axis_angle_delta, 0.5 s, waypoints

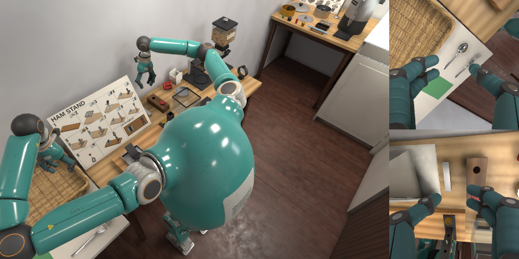R 546 -185 183, 0 11 -99, 2 -99 -11, 37, tips 0 -28 145, 12 26 147, -12 26 147. L 295 383 303, 1 0 -100, -79 -61 0, 44, tips 0 31 146, 12 -30 147, -12 -30 147. Base. Camera -301 387 1059, 40 -47 -79, -73 -68 4

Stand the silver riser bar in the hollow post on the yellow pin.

right position: 1.0 -0.1 -5.3; rotation: -0.46 -0.86 0.21 0.6; gripper: 3.7; thumb: 0.0 0.0 0.0; index: 0.0 0.0 0.0; middle: 0.0 0.0 0.0
left position: -0.1 0.1 0.0; gripper: 4.4; thumb: 0.0 0.0 0.0; index: 0.0 0.0 0.0; middle: 0.0 0.0 0.0
base: 0.0 0.0 0.0
